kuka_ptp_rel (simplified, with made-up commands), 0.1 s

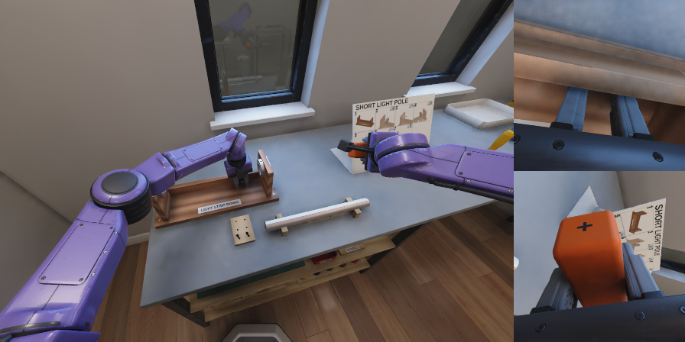R joints 163 57 24 127 -102 -70 -172, 559 -323 267, 79 -26 -55, 57 0 82, 46. L joints 92 10 73 52 77 89 32, 634 63 33, 2 -6 -100, 32 -94 7, 29. Torso joints 687. Base. Head 0 45. Camera 132 -1 606, 71 0 -71, 0 -100 0

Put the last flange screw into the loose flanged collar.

R: GRIP(36.2)
L: PTP_REL {A1 -0.01, A2 -0.09, A3 -0.03, A4 -0.16, A5 0.04, A6 0.11, A7 -0.13}
L: GRIP(25.7)
